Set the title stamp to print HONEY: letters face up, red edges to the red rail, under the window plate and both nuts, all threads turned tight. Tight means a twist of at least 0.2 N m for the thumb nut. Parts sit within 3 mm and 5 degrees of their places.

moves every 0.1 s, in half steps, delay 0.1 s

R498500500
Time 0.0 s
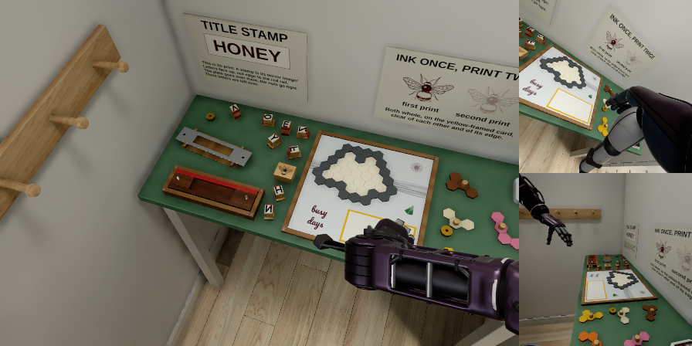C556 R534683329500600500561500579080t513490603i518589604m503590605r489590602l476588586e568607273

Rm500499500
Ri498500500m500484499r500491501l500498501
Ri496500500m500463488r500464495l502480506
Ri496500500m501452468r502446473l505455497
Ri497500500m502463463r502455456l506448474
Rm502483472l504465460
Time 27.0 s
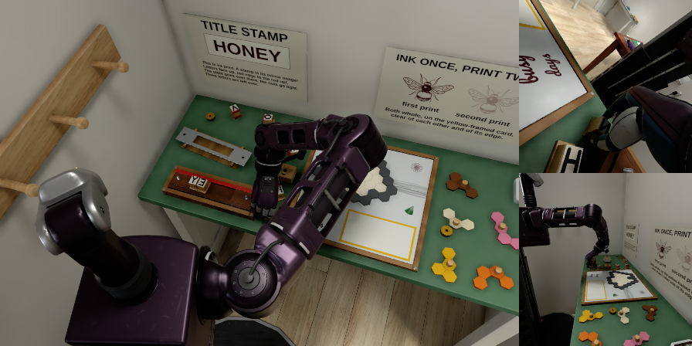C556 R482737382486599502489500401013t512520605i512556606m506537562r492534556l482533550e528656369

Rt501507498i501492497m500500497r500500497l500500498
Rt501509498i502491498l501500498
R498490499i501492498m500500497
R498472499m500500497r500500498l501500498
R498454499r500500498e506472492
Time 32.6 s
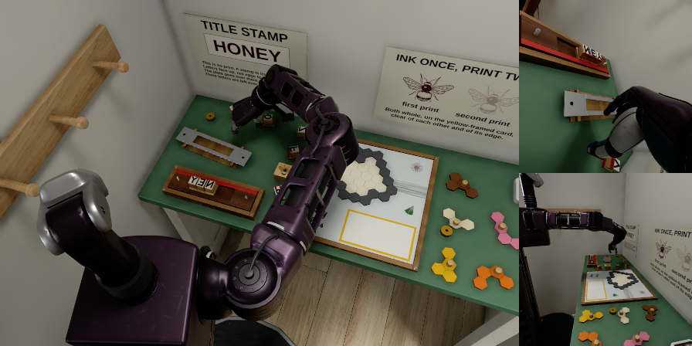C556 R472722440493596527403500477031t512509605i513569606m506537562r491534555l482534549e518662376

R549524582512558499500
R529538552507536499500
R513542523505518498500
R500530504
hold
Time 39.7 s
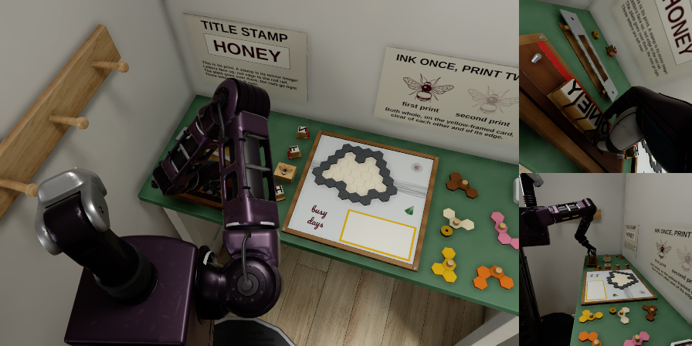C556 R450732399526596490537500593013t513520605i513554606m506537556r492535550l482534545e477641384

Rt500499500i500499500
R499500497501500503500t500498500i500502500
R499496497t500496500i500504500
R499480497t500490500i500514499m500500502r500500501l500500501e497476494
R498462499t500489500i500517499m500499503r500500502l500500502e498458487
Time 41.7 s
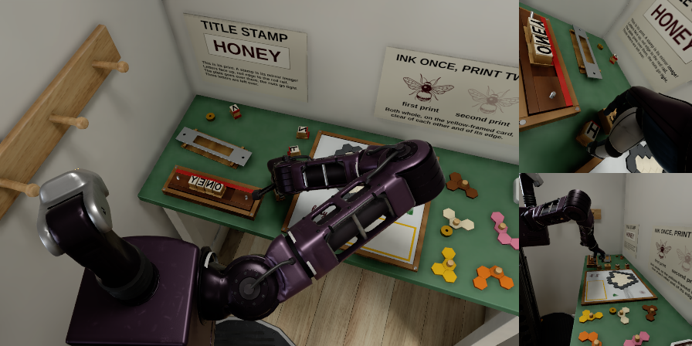C556 R489729395500600500477500597031t513509605i513569606m505537562r492534556l482533550e545648348

hold
hold
R498514499t500504500i500495500e503518499
R498528499500502500500e505536498
R498534499i500495500e506546497
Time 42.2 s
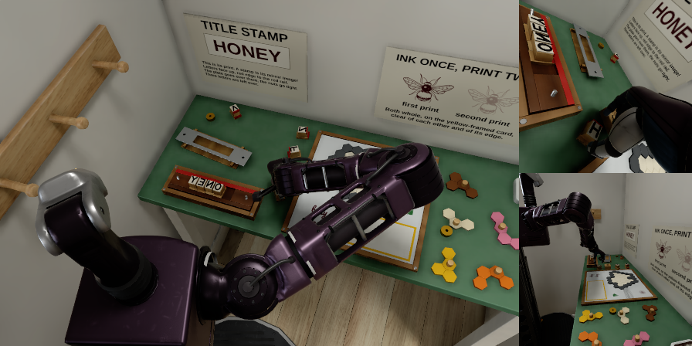C556 R489731395500600500477500597028t513511605i513567606m505537562r492534556l482533550e546650348

R499530497t500504500i500494500e505542496
R499520497t500504500e502528496
Rt500504500i500494500
Rt500505500i500494500
Rt500505500i500494500
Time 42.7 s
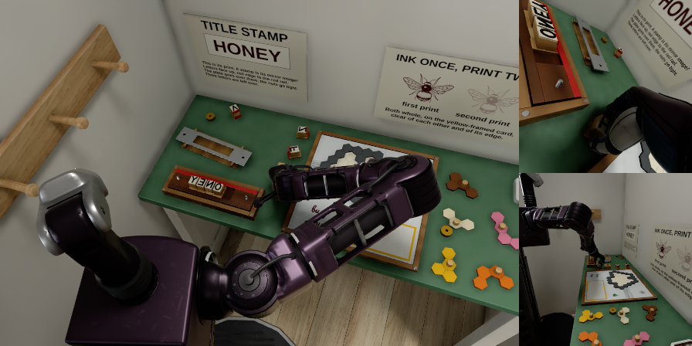C556 R489737395500600500478500598019t513516605i513559606m505537562r492534556l482533550e547658347

Rt500506500i500494500
Rt500506500i500494500
Rt500504499i500496499
Rt500507498i501492497m500500498r500500498l500500498
Rm500500497l501500498
R497488501t500510498i501491498r500500497
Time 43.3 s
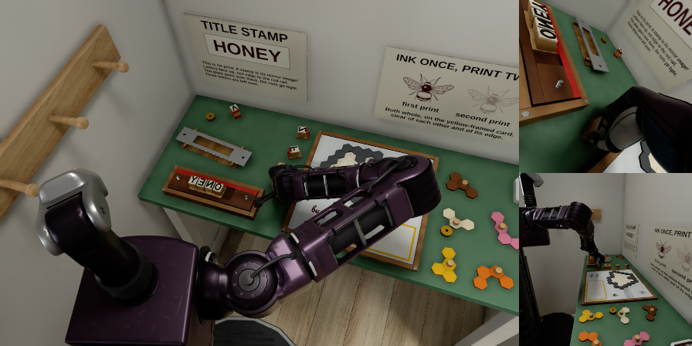C556 R489737395500600500478500598013t513520605i513554605m505537561r492534555l482533549e547658347

R497466501m500500497l501500498e508492484
R498448499e514490473
R499444497t501509498m500500497r500500498l500500498e515488472
R489448499500506500500e506486489
R475454500498514499500e489482517
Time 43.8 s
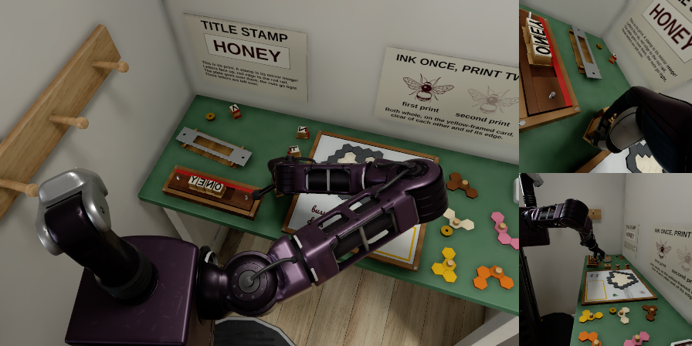C556 R489727395500600500478500598012t512520605i512555606m505537557r492534552l482533547e549656343

R443466502498530499500e462484564
R406484503498550499500m500500499r500501499l500501499e414488622
R378498504500564500500e363482659
R374504504500566500500e316446654
R393502503500558500500e307424614
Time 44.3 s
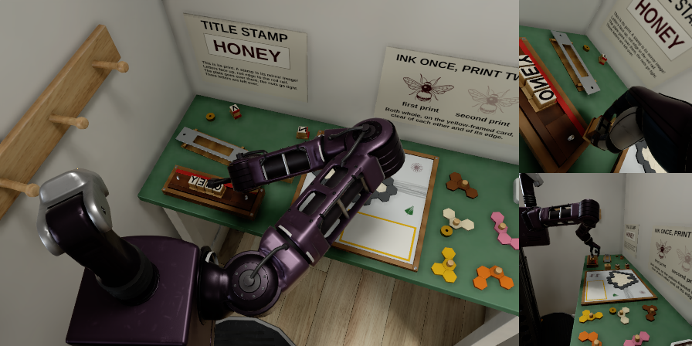C556 R470722396499600499514501599012t512520605i512555606m505537556r492534550l482534545e534652363

R424498499503544499500e346432566
R454496496503526499500e406462530
R481498497500512500500e459484510
R494500499
hold
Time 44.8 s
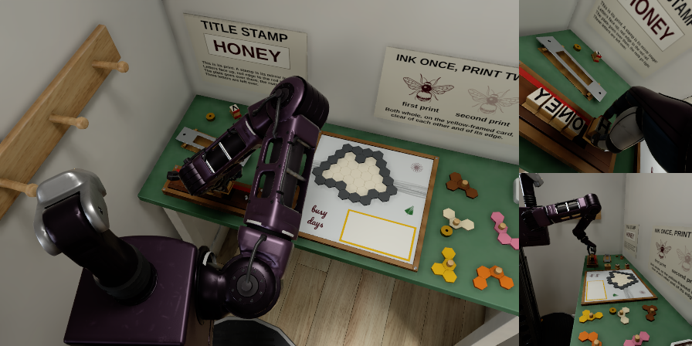C556 R457722396499600500540500592012t513520605i512555606m505537556r492534550l482534545e503640380

hold
hold
hold
R501512498498500512500e516502495
R503524499494500524500e537514490
R505528498493500530500
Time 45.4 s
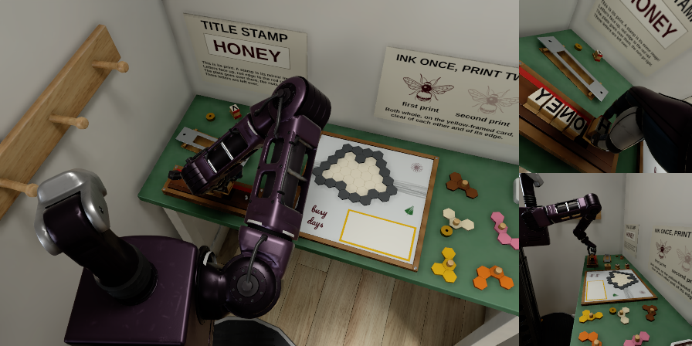C556 R456724396495600499540503592012t513520605i512555606m505537556r492534550l482534545e503640380

R507524499494502529500
R503518499497502519500
R498514499
R496510500
R497506501
